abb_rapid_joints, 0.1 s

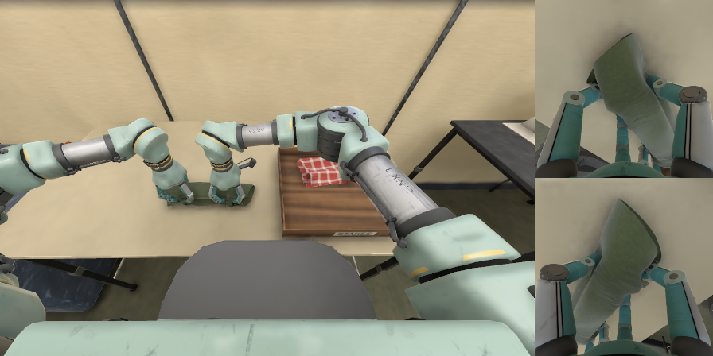R joints 88 -6 -100 81 -119 96 59, 447 125 20, 0 0 -100, -100 2 0, 50, tips 0 -44 146, 15 18 144, -26 18 145. L joints 85 56 -95 111 -126 99 25, 450 293 20, 0 -1 -100, 100 -1 0, 49, tips 0 44 147, 16 -15 144, -26 -19 145. Torso joints 277. Base. Head 0 50. Camera 102 2 528, 64 0 -77, 0 -100 0
T_ROB_R: MoveAbsJ [88.4,-6.1,-100.0,80.9,-119.3,96.0,59.3], vmax, fine, tool0;
T_ROB_R: g_MoveTo 50.1;
T_ROB_R: Set_thumb [0.0,-44.0,146.3];
T_ROB_R: Set_index [14.7,17.9,143.9];
T_ROB_R: Set_middle [-26.2,18.3,144.9];
T_ROB_L: MoveAbsJ [84.6,56.0,-94.7,111.3,-126.5,98.9,24.7], vmax, fine, tool0;
T_ROB_L: g_MoveTo 49.3;
T_ROB_L: Set_thumb [0.0,43.9,146.5];
T_ROB_L: Set_index [16.3,-15.2,144.4];
T_ROB_L: Set_middle [-25.8,-18.7,145.3];
Set_torso [277.1];
Set_base [0.0,0.0,0.0];
Set_head [-0.1,49.9];

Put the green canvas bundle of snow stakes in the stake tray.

T_ROB_R: MoveAbsJ [88.3,-6.0,-100.1,81.0,-119.4,95.9,59.2], vmax, fine, tool0;
T_ROB_R: g_MoveTo 35.0;
T_ROB_R: Set_thumb [0.0,-28.9,144.2];
T_ROB_R: Set_index [10.8,6.6,140.7];
T_ROB_R: Set_middle [-18.9,11.3,142.2];
T_ROB_L: MoveAbsJ [84.5,55.9,-94.9,111.1,-126.6,99.0,24.6], vmax, fine, tool0;
T_ROB_L: g_MoveTo 34.3;
T_ROB_L: Set_thumb [0.0,30.3,143.5];
T_ROB_L: Set_index [10.1,-5.9,140.7];
T_ROB_L: Set_middle [-16.3,-9.2,142.3];
Set_base [0.0,0.1,0.0];
